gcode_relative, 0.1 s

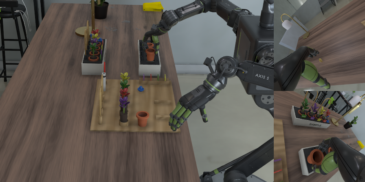R 449 -425 142, -1 0 -100, 71 -70 0, 49, tips 15 13 124, 24 78 125, 6 76 125, -10 43 56, -22 42 51. L 367 421 258, 0 0 -100, -96 -26 0, 96, tips 15 12 123, 21 -106 124, 4 -106 125, -13 -107 122, -28 -104 102. Base. Camera 576 1562 1008, -3 -87 -49, -100 1 3

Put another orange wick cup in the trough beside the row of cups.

T1 G91 G1 X-0.7 Y-22.3 Z0.1 A0.2 B0.1 C-0.4 S34.0
